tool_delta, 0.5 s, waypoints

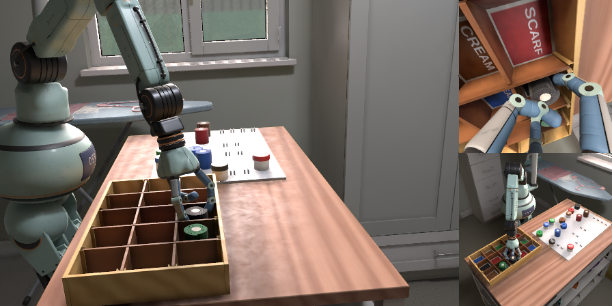R -108 423 913, 20 97 -17, 74 -26 -62, 57, tips 0 28 102, 35 21 147, -35 20 147. Base. Camera 475, -1 30 95, 100 4 0

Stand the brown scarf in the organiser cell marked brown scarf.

R531498458500500500501t500500500i500500500m500500500 B500501500
